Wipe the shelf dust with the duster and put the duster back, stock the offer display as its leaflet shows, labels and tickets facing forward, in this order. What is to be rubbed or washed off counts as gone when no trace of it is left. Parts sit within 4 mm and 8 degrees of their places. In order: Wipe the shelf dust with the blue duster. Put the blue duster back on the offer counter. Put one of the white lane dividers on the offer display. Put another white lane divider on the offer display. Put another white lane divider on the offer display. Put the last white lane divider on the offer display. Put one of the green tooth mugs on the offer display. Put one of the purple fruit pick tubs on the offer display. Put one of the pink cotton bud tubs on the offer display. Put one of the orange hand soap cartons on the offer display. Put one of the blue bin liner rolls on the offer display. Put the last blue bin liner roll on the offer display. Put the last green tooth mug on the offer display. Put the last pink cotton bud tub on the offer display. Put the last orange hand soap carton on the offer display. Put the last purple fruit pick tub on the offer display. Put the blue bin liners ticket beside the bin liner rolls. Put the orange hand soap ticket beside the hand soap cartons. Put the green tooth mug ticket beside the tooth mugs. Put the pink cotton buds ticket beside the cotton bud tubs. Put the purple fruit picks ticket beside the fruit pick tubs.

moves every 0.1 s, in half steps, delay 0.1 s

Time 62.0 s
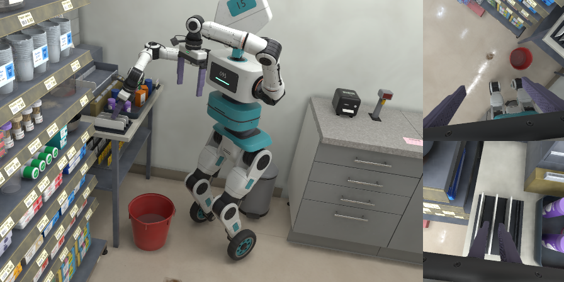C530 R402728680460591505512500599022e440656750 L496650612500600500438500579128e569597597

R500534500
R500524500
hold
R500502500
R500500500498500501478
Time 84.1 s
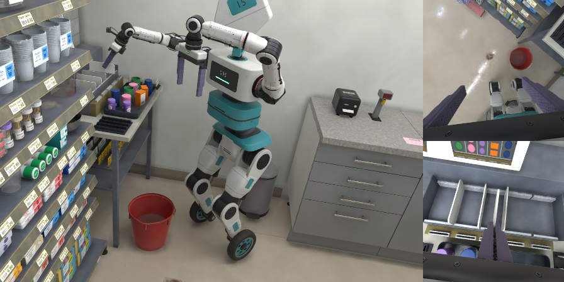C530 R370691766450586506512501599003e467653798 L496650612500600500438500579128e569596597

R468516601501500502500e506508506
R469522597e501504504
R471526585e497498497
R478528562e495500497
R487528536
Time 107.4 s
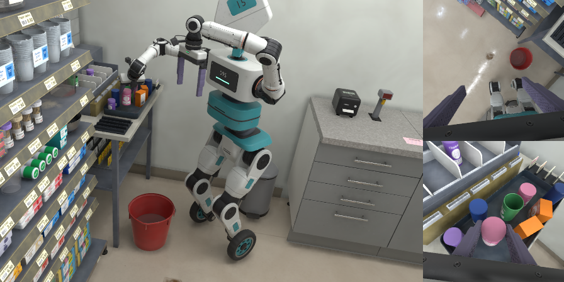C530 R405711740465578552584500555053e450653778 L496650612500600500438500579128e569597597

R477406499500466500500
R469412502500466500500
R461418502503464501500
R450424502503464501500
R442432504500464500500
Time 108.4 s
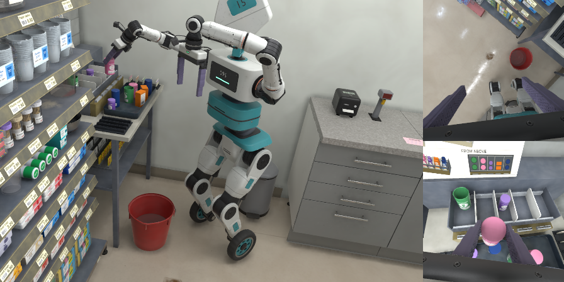C530 R379673742442579521533500594053e456649786 L496650612500600500438500579128e569597597

R412506508501464502500
R412516508501464502500
R414526507499464503500
R418536508499466503500e491496486
R425540508501468502500
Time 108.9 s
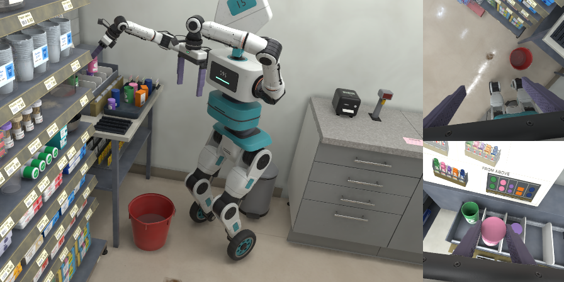C530 R355675744438579499499500600053e455649784 L496650612500600500438500579128e569597597

R441534505501474502500
R459530503501482502500
R479518501
hold
R500502500
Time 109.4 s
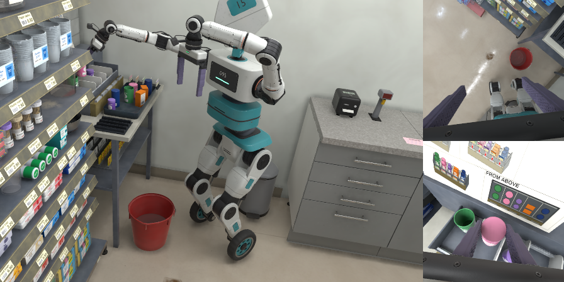C530 R341684746439578487479500598053e451649779 L496650612500600500438500579128e569597597

hold
R500504500
R502518499
R502536499499502498500
R500548500499504498500
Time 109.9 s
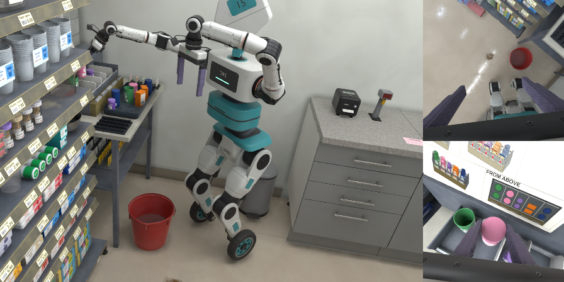C530 R341686746439578487479500598053e451650779 L496650612500600500438500579128e569597597

R499552498
R502548499
R502538499
R500528500498500501500
R500522500500500500512
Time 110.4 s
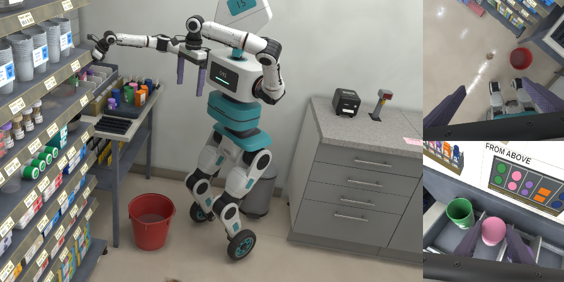C530 R341698745439578488481500598053e452652781 L496650612500600500438500579128e569597597

R500510500500500500500
hold
hold
hold
R500502500
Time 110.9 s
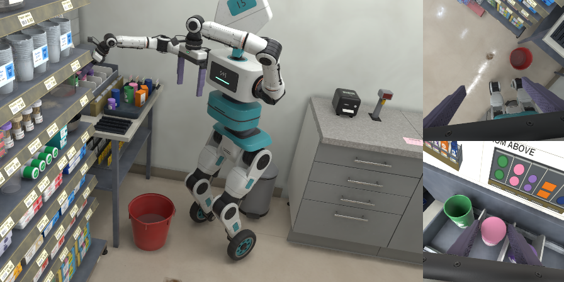C530 R341701745439578488481501598065e452653781 L496650612500600500438500579128e569597597

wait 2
R500474500
R504450501499502498505
R525452505501506491500 L500500500
R545474508503510482500
R567498512505514475500
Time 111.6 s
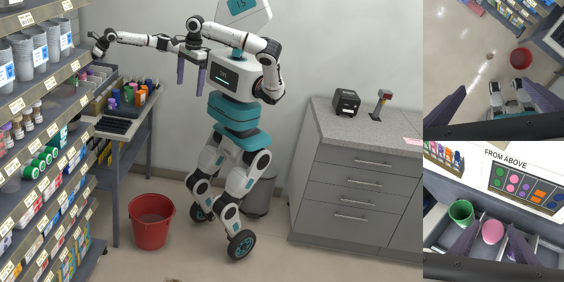C530 R345693746442581490484501599068e452651781 L496650612500600500438500579128e568597597

R583516515503516470500
R587524516502518468500
R587528514502518468500
R583530510501518466500
R583530510500518466500
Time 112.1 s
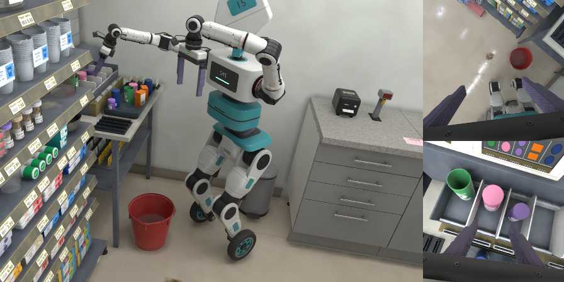C530 R367698750466594500500500600070e455651785 L496650612500600500438500579128e568597597

R582528511498518467500
R582528511496520468500
R583528509495518466500
R583528509495518466500
R582526507494518468500
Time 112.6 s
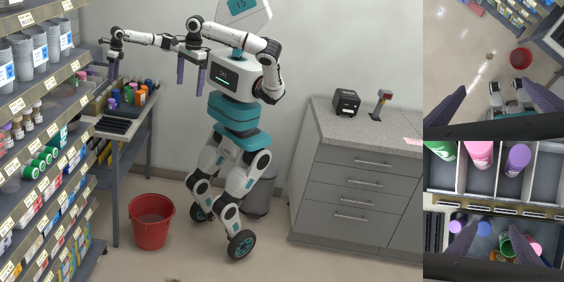C530 R387704753493600501516501599070e457652788 L496650612500600500438500579128e568597597

R583524509492518469500
R585522508491518467500
R585522508489518468500
R585520508490518470500
R582516505489516474500
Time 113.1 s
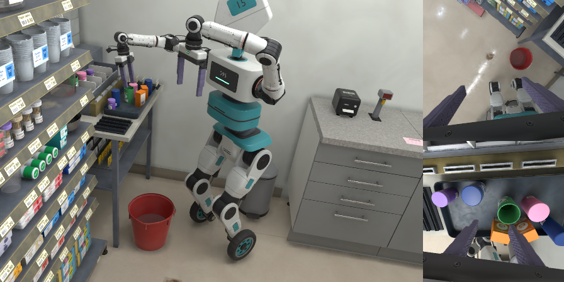C530 R413712755524597490535500594070e464654796 L496650612500600500438500579128e568597597

R566510503491512480500
R547506503492508484500
R524504503
hold
hold
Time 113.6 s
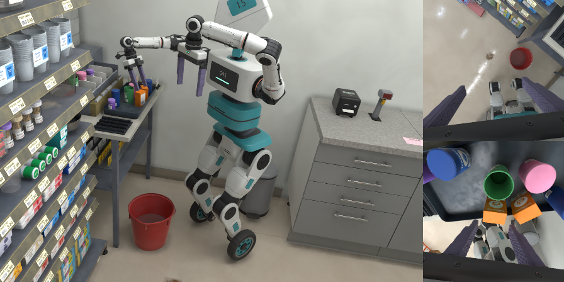C530 R426714756537591482543500590070e470655800 L496650612500600500438500579128e568597597

hold
R496518501
R494536502
R496540501
R498538501
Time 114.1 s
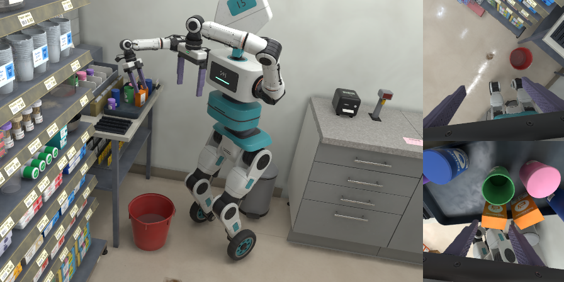C530 R426720757537591482543500590070e469655799 L496650612500600500438500579128e568597597

R500530500
R499522503
R499516504
R497510505500500500481
R497508505
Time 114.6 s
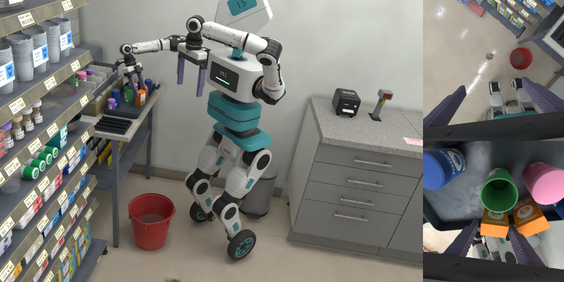C530 R426724756537591483543500590069e468655799 L496650612500600500438500579128e569597597

hold
hold
hold
R500504500 L500500500
hold
hold
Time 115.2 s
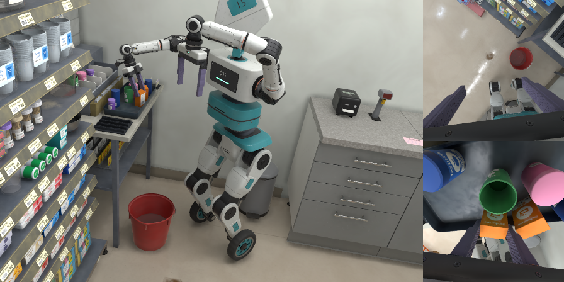C530 R425725756538591483543499590056e468655799 L496650612500600500438500579128e569597597

R500472500
R500444500
R498434501501514502500
R496440499500530500500
R493448498499536498500
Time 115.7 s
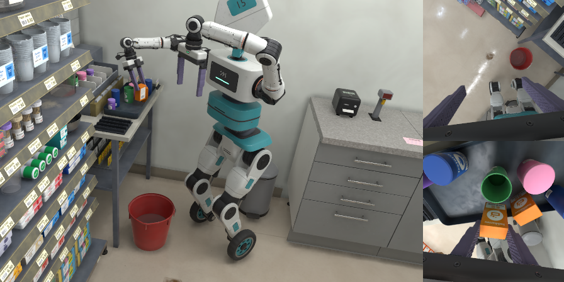C530 R425712756534591479553500585056e471654801 L496650612500600500438500579128e569597597

R489454499499536498500
R485456501500536500500
R484458503500538500500
R480460504500538500500
R477462506500536500500
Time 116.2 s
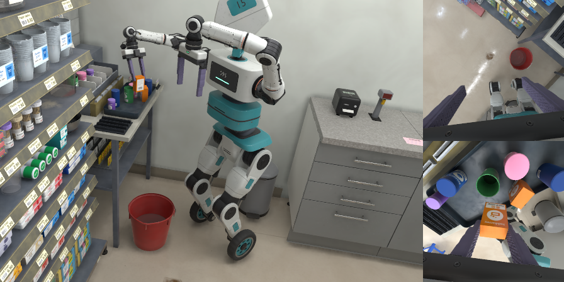C530 R421701757526591469577500563056e473654802 L496650612500600500438500579128e569597597

R475464506500536500500
R473466509498538501500
R471468509498538501500
R468470511500536500500
R465474509500536500500
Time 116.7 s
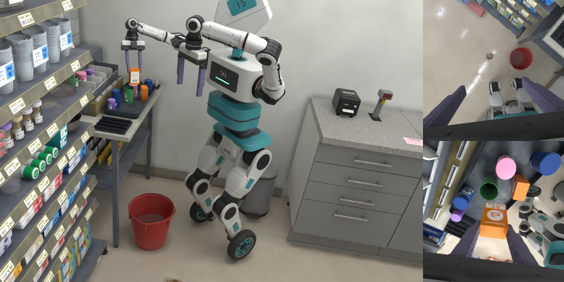C530 R413691759512591460596500528056e474654803 L496650612500600500438500579128e569597597

R466476511500536500500
R466478513501538502500
R464478512501538502500
R463480514500536500500
R462482512500536500500
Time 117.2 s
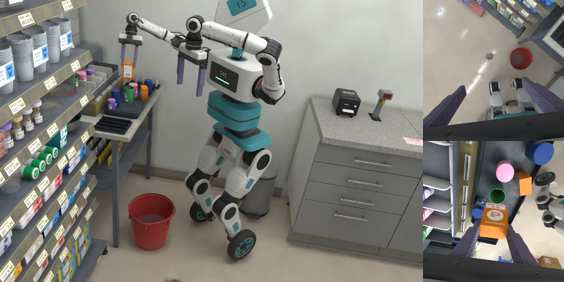C530 R403684763497591459600500492056e473653802 L496650612500600500438500579128e569597597

R463486514500538500500
R461486517500538500500
R461488517500536500500
R461490515501536502500
R459492518501538502500
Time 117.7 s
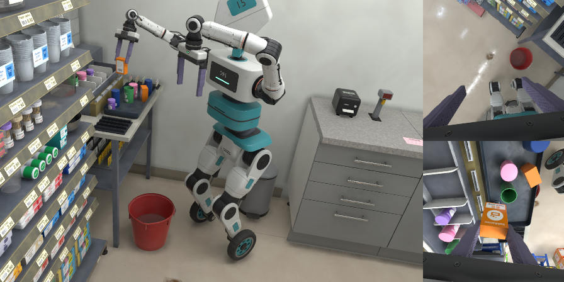C530 R393681767484591462592499461056e471653801 L496650612500600500438500579128e569597597

R459490518501538502500
R459492518500538500500
R459494518500536500500
R460496519501536502500
R460498519501538502500
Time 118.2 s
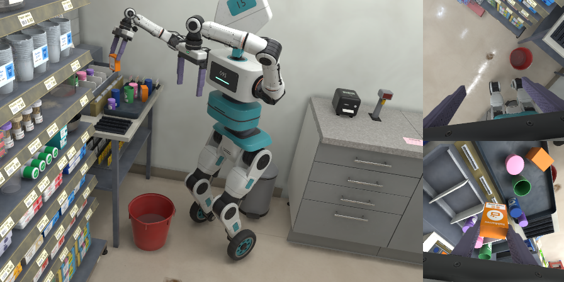C530 R382679772472591470572499431056e468652798 L496650612500600500438500579128e569597597

R460498519500538500500
R461500521500538500500
R458500520501536502500
R458502520501536502500
R458504520500538500500e480492477
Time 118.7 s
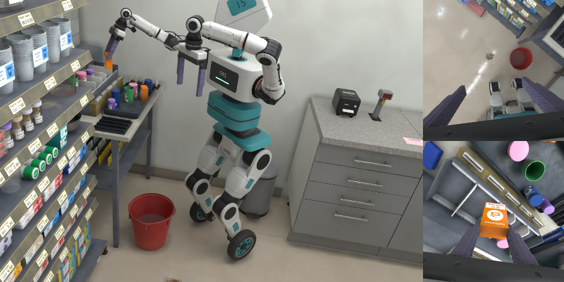C530 R369680778462591483539499408056e462652793 L496650612500600500438500579128e569597597

R459504522500538500500e479488475
R459506522503538501500
R459508522503536501500
R461510521500536500500
R463510521501534502500
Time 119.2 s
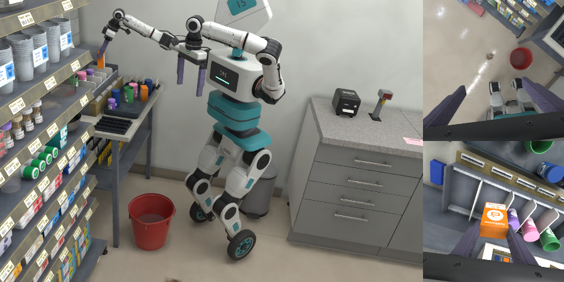C530 R358682784459591498504499400056e455649784 L496650612500600500438500579128e569597597

R468510517503528501500
R477508512500520500500
R487504506500512500500
hold
hold
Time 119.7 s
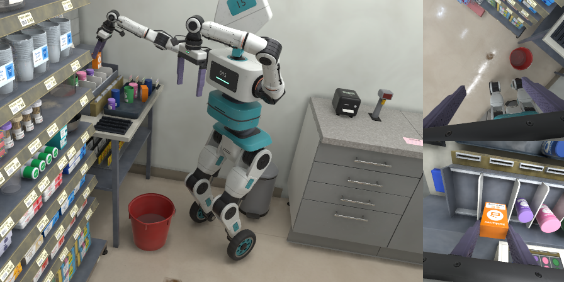C530 R352684787459591505487500401056e450648778 L496650612500600500438500579128e569597597

hold
R500516500
R500536500
R500548500
R502550499
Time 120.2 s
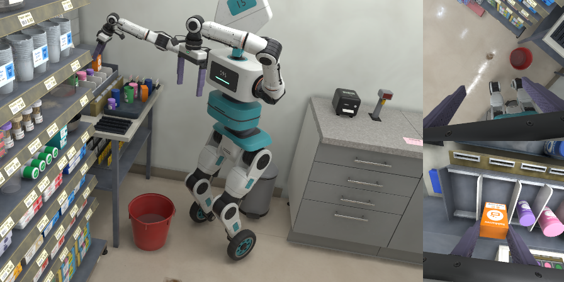C530 R352691787459591505487500401056e452651781 L496650612500600500438500579128e569597597

R502546499 L500500500
R501538502
R500528500
R502520499500500500511
R502510499
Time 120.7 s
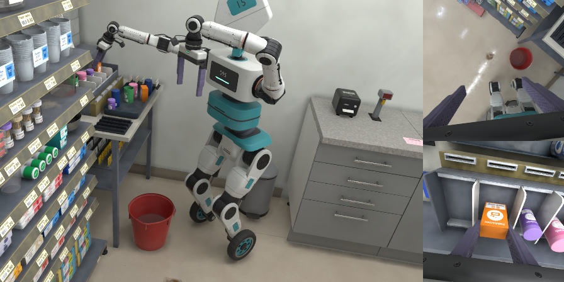C530 R352700787459591505488500401056e453654783 L496650612500600500438500579128e569597597

hold
hold
hold
hold
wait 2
R500470500
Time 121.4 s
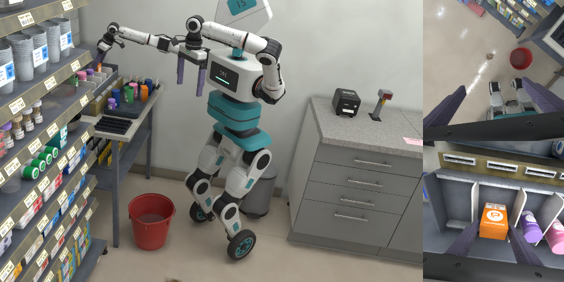C530 R352701787459591505488500401067e454654783 L496650612500600500438500579128e569597597

R501442497500496500495
R512448486501486502500
R524468471501474504500
R534488462499466504500
R539502451499462503500
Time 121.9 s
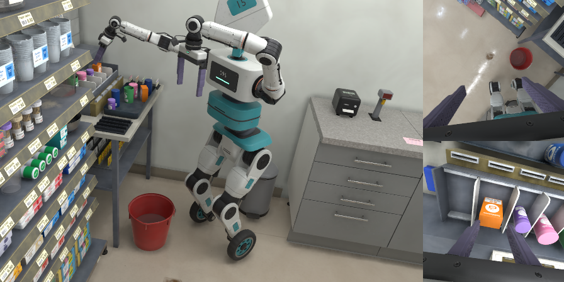C530 R355691783457590501498501400062e455652786 L496650612500600500438500579128e569597597

R539512451499462503500
R539516451497462503500
R538516454497462503500
R536518457497462503500
R536520457497462503500e526502523
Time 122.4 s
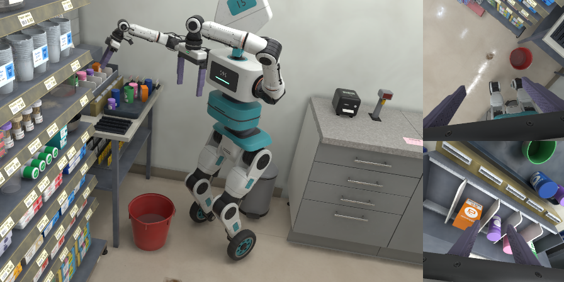C530 R366694769456588483537501407062e467653798 L496650612500600500438500579128e569597597

R536520457497464503500e523504520
R536520457497464503500e520502517
R536520457496462501500e517500513
R537522458496462501500e514500510
R537524458496462501500e511502509
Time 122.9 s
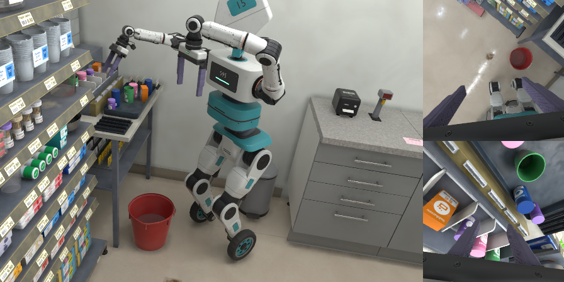C530 R377699757463587466568500426062e473653802 L496650612500600500438500579128e568597597

R539526458496462501500e508504506
R539528458496464501500
R537530460496466501500
R534530463496468501500
R525528475496474501500
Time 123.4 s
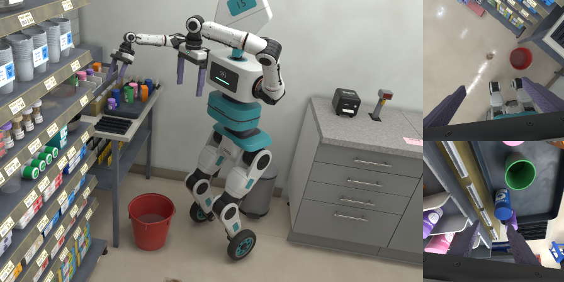C530 R386706747474585454587500451062e474654803 L496650612500600500438500579128e568597597

R514522485496482501500
R506512494
R503504497500498500500
hold
hold
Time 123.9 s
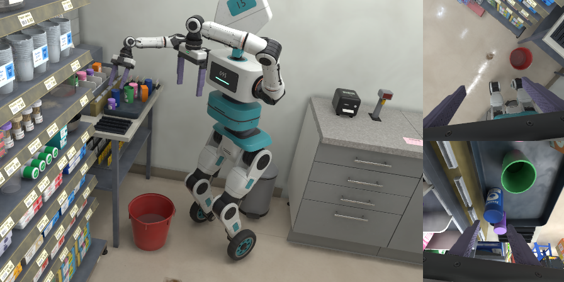C530 R390711743480584449593500464062e474654803 L496650612500600500438500579128e568597597

R496520501
R492540502
R494548502
R498544501
R500536500
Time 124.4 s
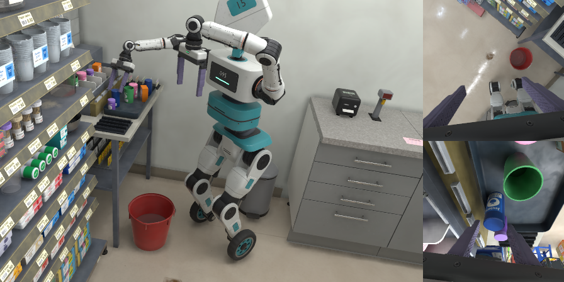C530 R389720743480584449593500464062e473654802 L496650612500600500438500579128e568597597

R500524500
R500514500
hold
hold
R500498500502500499480
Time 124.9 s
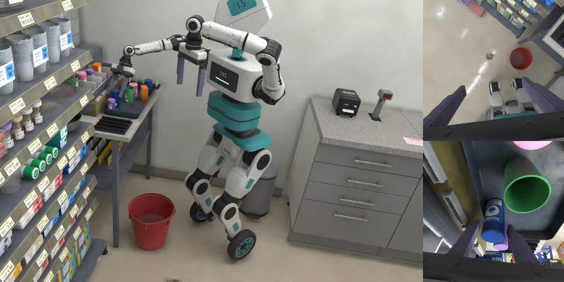C530 R389724743480584449593500464062e472654802 L496650612500600500438500579128e569597597

hold
R500500500500500500500
hold
hold
hold
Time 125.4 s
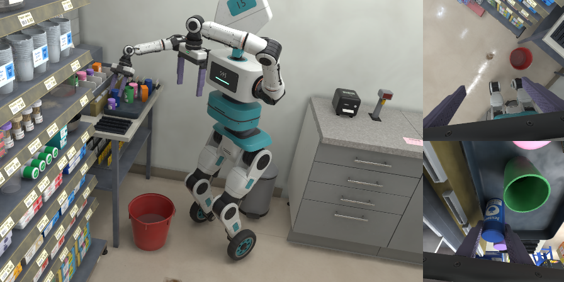C530 R389724743480584449593500464047e472654802 L496650612500600500438500579128e569597597

R500472500
R500444500500502500500
R498426501500514500500
R493418504500526500500
R488418514500532500500
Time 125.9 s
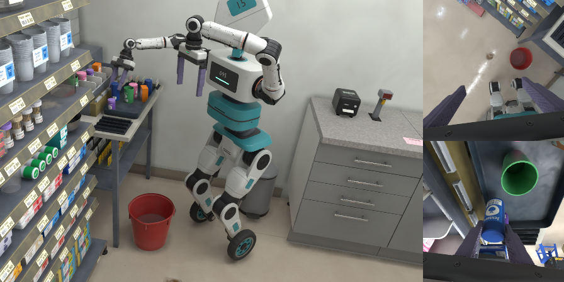C530 R389712743476584451590500457047e474653803 L496650612500600500438500579128e568597597

R484426522499534498500e511502509
R479434532497534499500e506506504
R475442538500534500500
R473448545500536500500
R471452545500536500500
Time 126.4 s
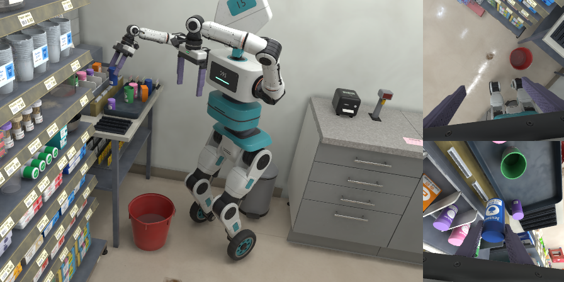C530 R382691753461584463569500427047e477653805 L496650612500600500438500579128e568597597

R470458550500534500500
R469462552501534502500
R466466555501536502500
R466470557502536499500
R466474557502536499500
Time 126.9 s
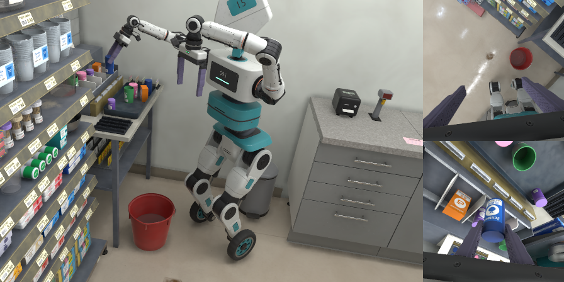C530 R374681766451584476543500410047e475653803 L496650612500600500438500579128e568597597

R467476559501534502500
R467478561501534502500
R466480562500536500500
R464484562500536500500
R464488562503536501500
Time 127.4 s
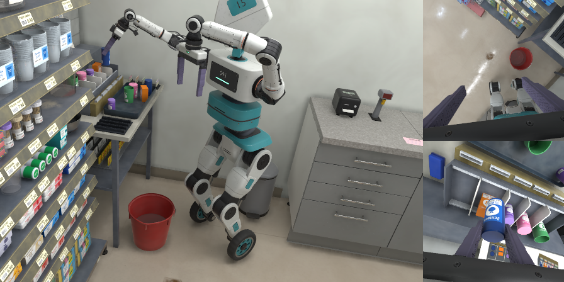C530 R364675785447584495507499400047e466652797 L496650612500600500438500579128e569597597

R464492564503536501500
R465496566503536501500
R464502569501536502500
R463508567501534502500
R467520561503532501500
